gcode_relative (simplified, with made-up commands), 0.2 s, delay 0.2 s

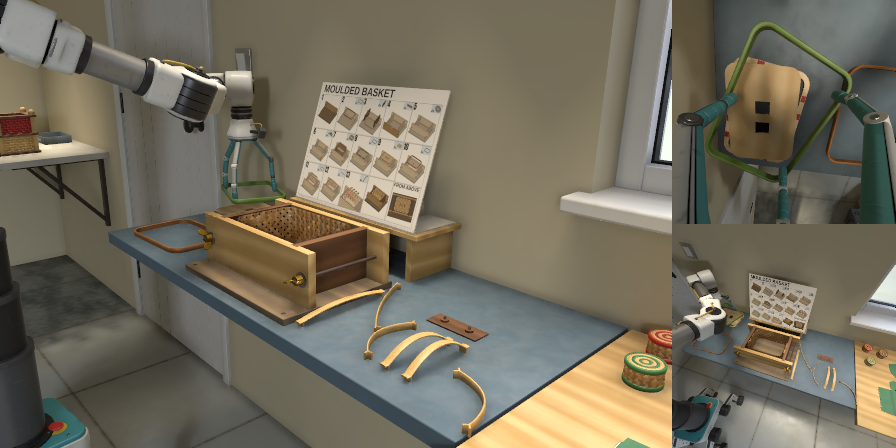R 677 -79 98, 1 0 -100, -88 47 0, 160, tips 0 -85 201, 77 42 200, -77 42 201. Base. Camera -347 -1384 483, 70 65 -28, 68 -73 0

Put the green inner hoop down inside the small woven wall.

G91 G1 X-32.3 Y-27.4 Z18.0 A0.4 B0.4 C-11.8 S174.9
M100 (thumb) 0.0 -1.0 -1.2
M100 (index) 0.0 0.9 -1.0
M100 (middle) -1.0 0.9 -1.2
